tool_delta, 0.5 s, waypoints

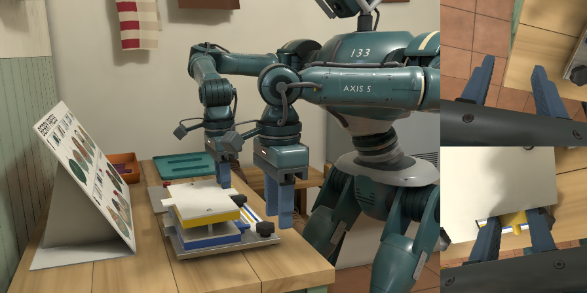R -4 300 888, 4 100 0, -26 1 96, 29. L 84 265 630, -1 100 1, -26 -1 97, 43. Base. Camera 381, -1 23 97, 100 4 0

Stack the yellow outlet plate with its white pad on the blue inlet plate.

R501500521501501500471 L500500500 B500500500
